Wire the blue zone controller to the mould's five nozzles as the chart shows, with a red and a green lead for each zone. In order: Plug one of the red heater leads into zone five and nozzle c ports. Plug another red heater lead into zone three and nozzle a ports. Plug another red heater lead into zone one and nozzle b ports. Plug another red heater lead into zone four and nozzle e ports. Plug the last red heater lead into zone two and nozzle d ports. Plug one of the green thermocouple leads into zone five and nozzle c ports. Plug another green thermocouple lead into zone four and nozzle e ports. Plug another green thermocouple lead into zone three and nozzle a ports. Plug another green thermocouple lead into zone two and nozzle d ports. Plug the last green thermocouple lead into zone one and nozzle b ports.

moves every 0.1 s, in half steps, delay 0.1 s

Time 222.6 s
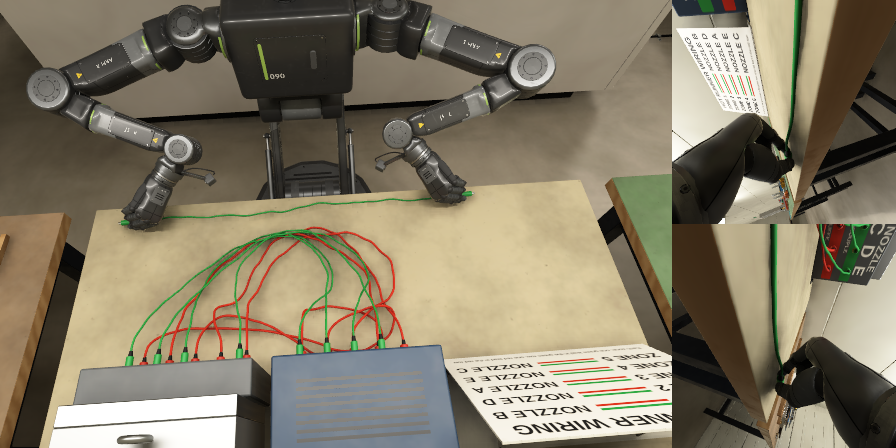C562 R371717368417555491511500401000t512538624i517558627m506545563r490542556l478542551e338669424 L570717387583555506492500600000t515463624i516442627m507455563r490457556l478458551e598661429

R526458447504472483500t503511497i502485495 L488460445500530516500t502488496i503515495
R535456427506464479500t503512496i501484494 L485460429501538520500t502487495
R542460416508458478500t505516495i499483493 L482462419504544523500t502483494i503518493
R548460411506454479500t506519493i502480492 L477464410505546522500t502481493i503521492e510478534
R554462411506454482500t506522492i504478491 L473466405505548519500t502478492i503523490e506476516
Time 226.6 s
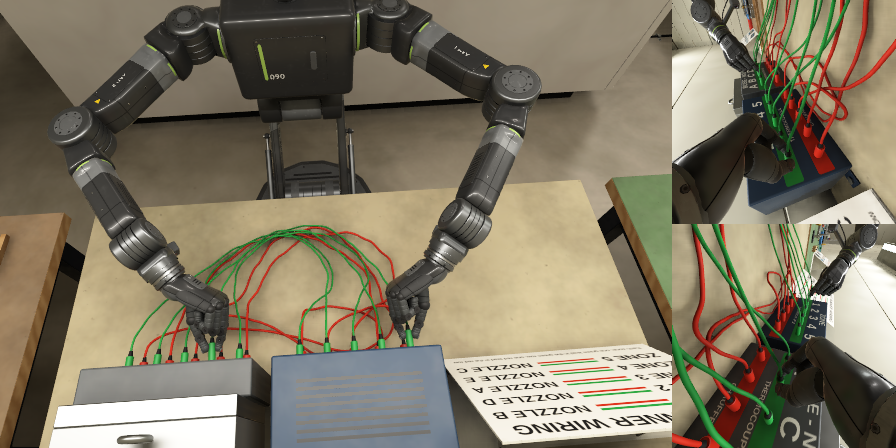C562 R438692290506555417600500508000t512537624i517559627m506545563r490543556l478542551e365664389 L529692297505554416600500506001t515464625i516442626m507455563r490457556l478458551e583656407

R503498497500506500500t502511496i501488496 L499498498497506500500t501488496
R503498495500506500500 L501498494497506500500
R502500493500506500500 L499498493t501489496i502511496
R499498493 L499498496
R499498496t502511497i501489496 L500498497
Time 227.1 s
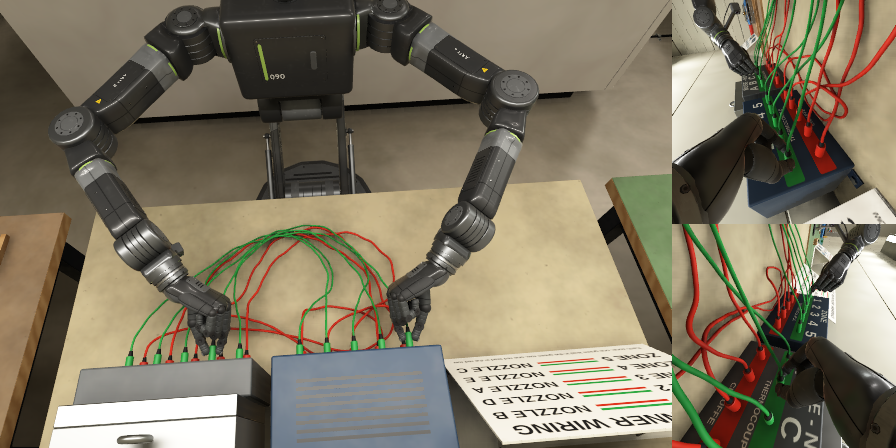C562 R439693289502555417600500503000t512536624i516558627m506545563r490543556l478542551e366663388 L528692295502553415600500502001t516464625i516442626m507455563r490457556l478458551e582659406

R500498497i502488496 Lt500490497i502511497
Rt502514496i502486495 Lt500489497i502512497
Rt503516495i503485495 Lt500488497i502514496
Rt502517494i502483494 Lt500486496i502516495
Rt503519493i503481493 Lt501484495i502517494
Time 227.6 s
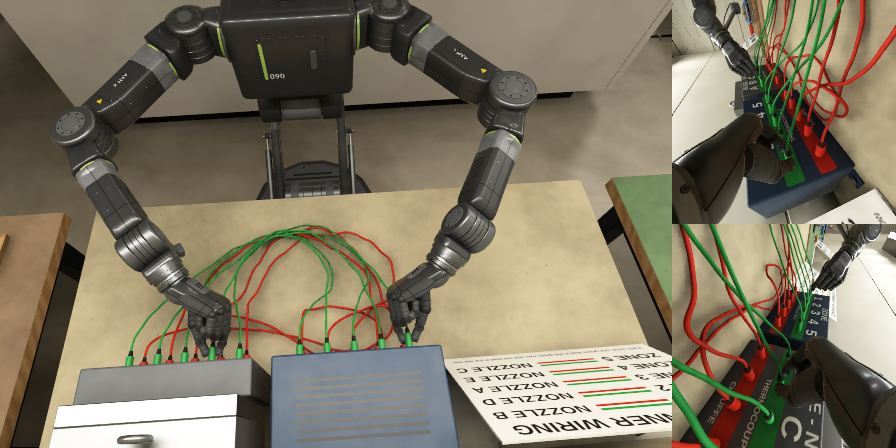C562 R438693288502555417600500503000t512537624i516558626m506545563r490543556l478542551e367663388 L528692295502553415600500503001t516464625i516442627m507455563r490457556l478458551e582659405

Ri503480492 Lt501482494i503519493
Ri503480492 Lt501481493i503520492
hold
hold
hold
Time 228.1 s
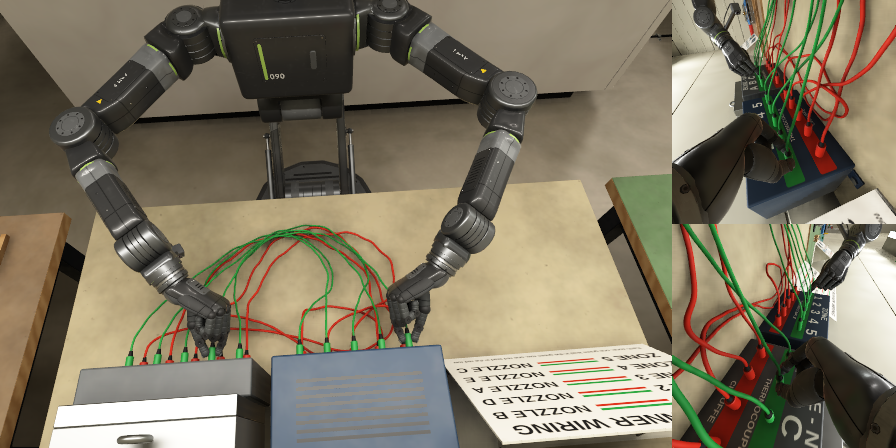C562 R438693288502555416600500503000t512538624i519558627m506545563r490543556l478542551e367663388 L528692295502553415600500503000t516464625i516442626m507455563r490457556l478458551e582659405

R502498499
R500498497
R501498494
R501498492
R501498489
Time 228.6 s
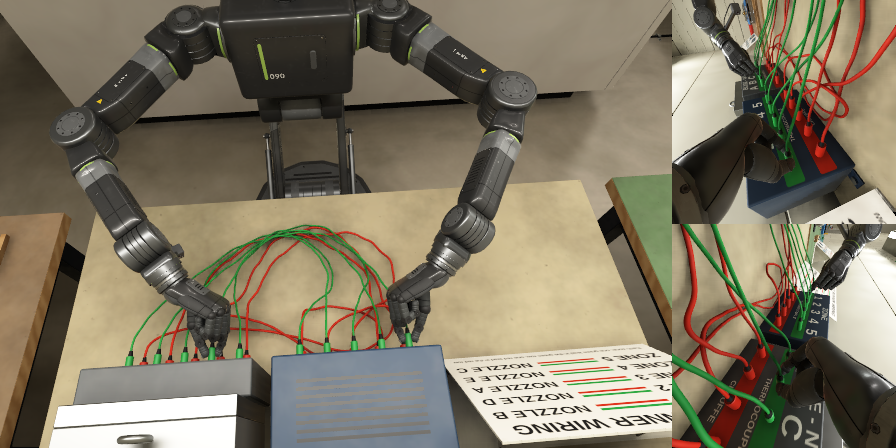C562 R438693288502555417600500503000t512538624i519558627m506545563r490543556l478542551e367663388 L528692295502553415600500503000t516464625i516442626m507455563r490457556l478458551e582659405

R501498489 Lt500484494i503518493
R501498486t504518493 Lt500489497i502512496
R500498484 Lt500491497i502511497
R500500487 Lt500490497
R501500489 Lm500500501r500500501
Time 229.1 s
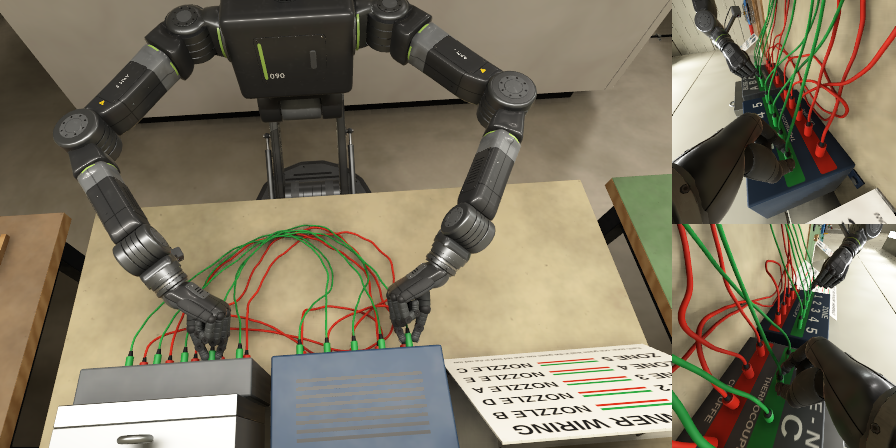C562 R438693286502555417600500503000t513538624i519558627m506545563r490543556l478542551e369664387 L528692295502553415600500503001t515464625i516442627m507455563r490457556l478458551e581659405

hold
R500500490
Rt504519493i500482493
hold
hold
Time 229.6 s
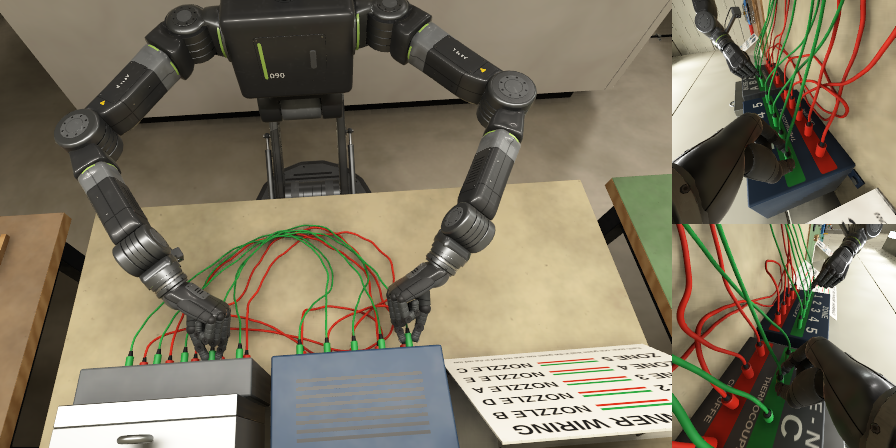C562 R439693286502555417600500503000t513537624i518558626m506545563r490543556l478542551e369664387 L528692295502553415600500503001t515464625i516441627m507455563r490457557l478458551e581659405

L500500497t501486495i502515494l501501500
L501500494t501484495i503517494
L501500492t501484494r500500499
L504500489t501482494i503518494m500500499
L503500487t501480492i502521491
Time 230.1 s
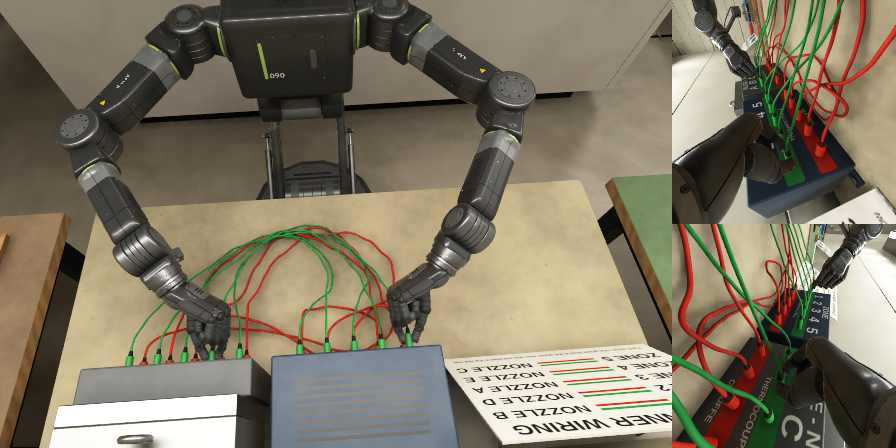C562 R438693286502555417600500503000t512537624i517558626m506545563r490543556l478542551e369664386 L528692295502553415600500503000t515464625i517442627m507455564r490457557l478459551e581659405

L502500483t502478491i503525489l500499500
L503500482t502475490i505527488
L505502481t502472488i506529487
L503502482t502470486i505532484
L504502483
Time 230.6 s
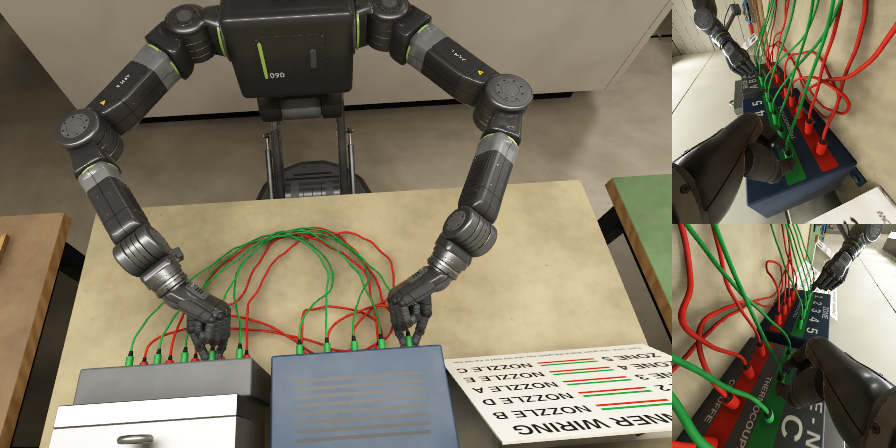C562 R438693286502555417600500503000t512537624i517558626m506545563r490543556l478542551e369664386 L529692293502553415600500502000t516463624i517442626m507455563r490457556l478458551e579660403

R500498487
hold
hold
R501498494 L501498492
R502498499t504514495i502486495e496490501 L499498498t501478491i504525489
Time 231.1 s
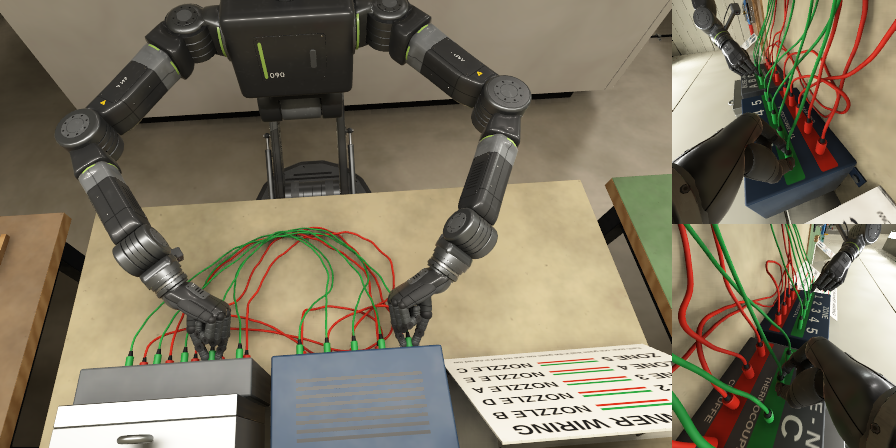C562 R438693286502555417600500503000t512537624i517558626m506545563r490543556l478542551e369664386 L529692293502553416600500502000t517463624i517442627m507455563r490457556l478458551e579661403

R502498499499500498500t501505499i500495499 L499498498t500492497i501509497
Rt500499500i500501500 Lt501500500i500499500
R500498500t500499500i499502500 Lt501501500i501498500
Rt501499500i500502500 Lt500501500i500498500
Rt501498500i500502500 Lt499502500i500498500
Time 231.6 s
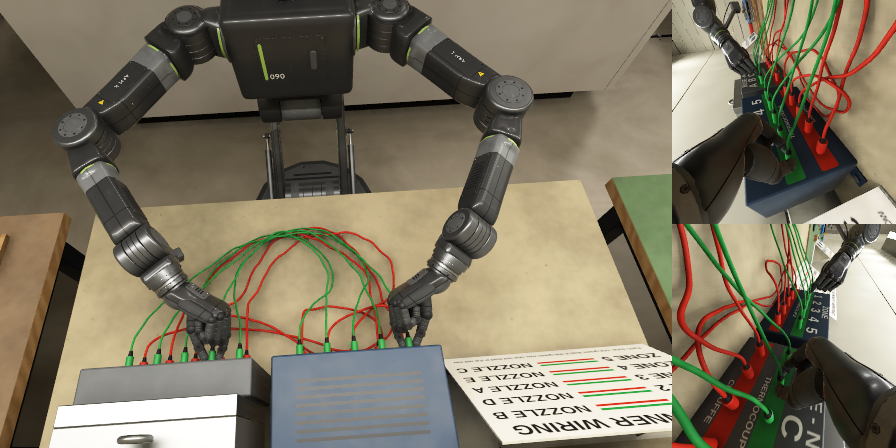C562 R439693286503555416600500503003t512535624i516560627m506545563r490543556l478542551e368663387 L529692292502553415600500503003t517465625i516440627m507455563r490457556l478458551e580660404

Rt501495500i499506500m500500502r500499501l500499501 Lt499505499i499494499m500500502r500501501l500501501
Rt502493500i499505499r500499502 Lt499507499r500501502l500500503
R500496503t502495500i499503499m500499507r500499505l501498505 Lt499505500i499497499m500501507r500502506l500501504
Rt502498500m500499504r500499504l501499504 Lt499502501m500501504r500501504l501502506
R500496503m500499507r500499507l501498504 L500498503m499501507r500503504
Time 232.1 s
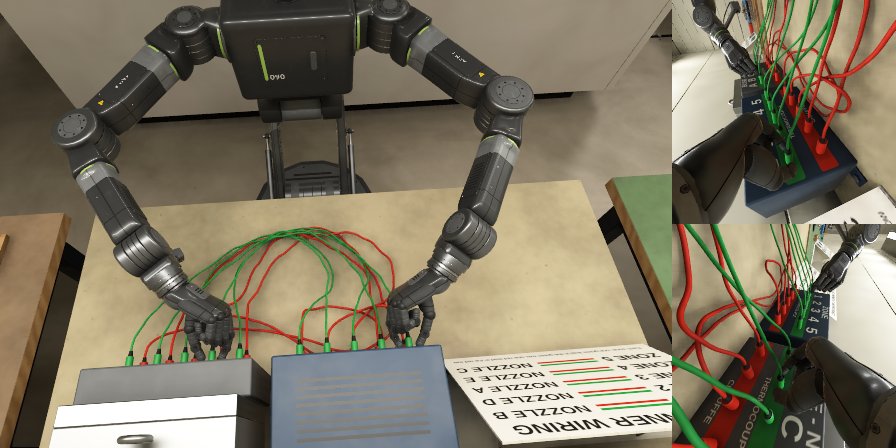C562 R439693286503555416600500503012t514528624i516565626m506544567r490542559l479540554e368663387 L529692292502553415600500503012t516472624i515434626m507456567r490459560l478459554e580660404

R499492508m500500505l500499504 L499494508m499500505r500502503l500501502
R499488514m500500505r500499504l500500504 L498488517i500501500m500500505r500501503l500500502
R498480525r500500502 L499478527m500500502
R497472537t500497501i499503500 L498470535t500502500i500498500m500500501e522472523
R492464550t500491501i499508500r500500501 L501462548t500508500i500492500m500500501r500499501e530466533
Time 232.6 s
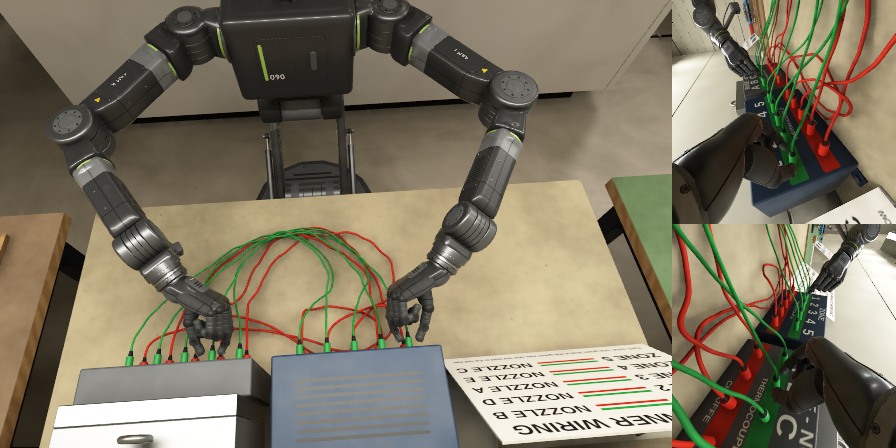C562 R438690289503555416600500503011t515528624i516566626m506543574r490540565l478539559e366662388 L528690296502553415600500503011t515472625i515435625m506457573r490461564l478460559e582658406

R487460560t500489500i499511500 L504460561t500511500i500489500r500499501l501501501e536462543
R479460569i500508500 L510460572r500499501
R474458576 L513458578r500500501
R473462580 L516460583
R471460578 L518460581
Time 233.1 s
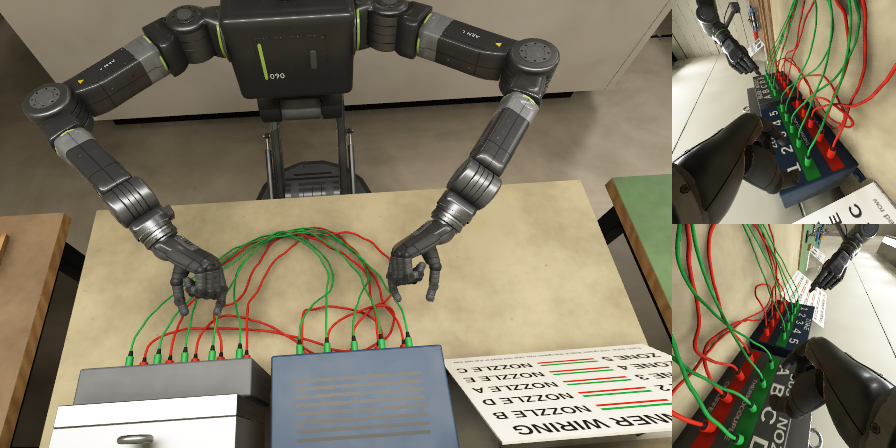C562 R434680306503554416600500503028t514517624i515576626m506543574r490540566l478539560e355656397 L531680313502553415600500503027t515482625i515424626m506457574r490460566l479461560e592649418

R472464573 L518464576
R476470562 L514470564
R483478542 L510478546
R489486527 L506484529
R496492514 L503490516
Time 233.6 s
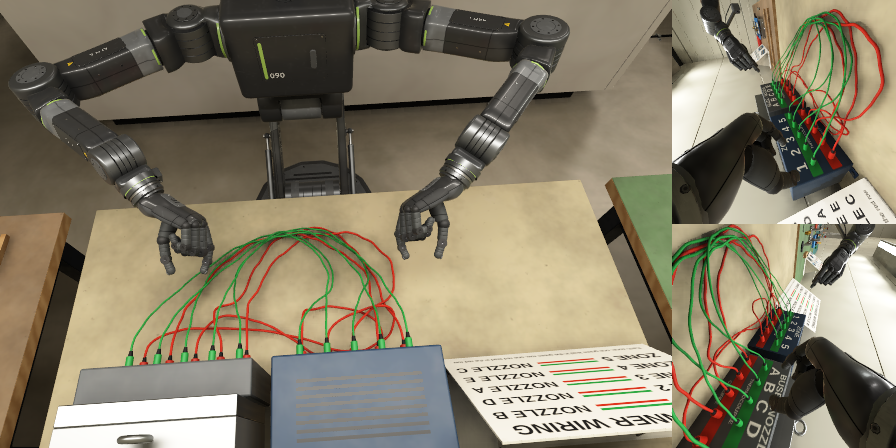C562 R428673321503554416600500503028t514517624i515576626m506543574r490540566l478539560e345654409 L535672329502553415600500503028t515483625i515424626m506457574r490460566l479461560e599647432

hold
hold
hold
hold
hold
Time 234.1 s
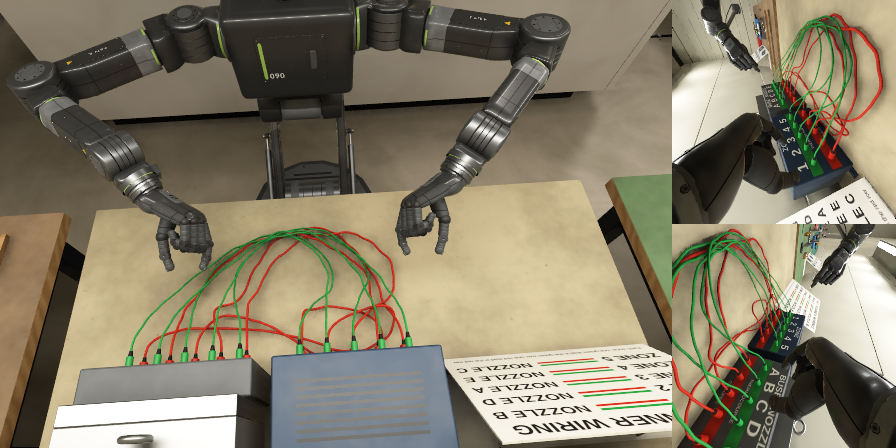C562 R428673322503555416600500503028t514517624i515576626m506543574r490540566l478539560e344654410 L535672330502553415600500503028t515483625i515424626m506457574r490460566l479461560e600647434

hold
hold
hold
hold
hold
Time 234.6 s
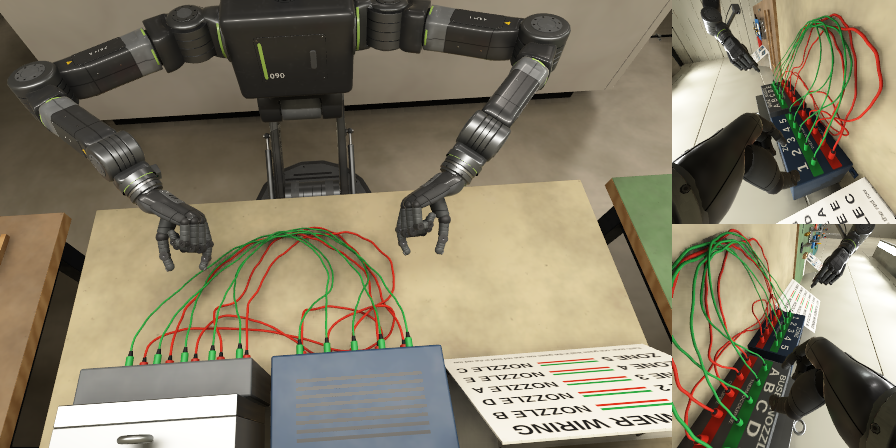C562 R428673322503555416600500503028t514517624i515576626m506543574r490540566l478539560e344654410 L535672330502553415600500503028t515483625i515424626m506457574r490460566l479461560e600647434

done
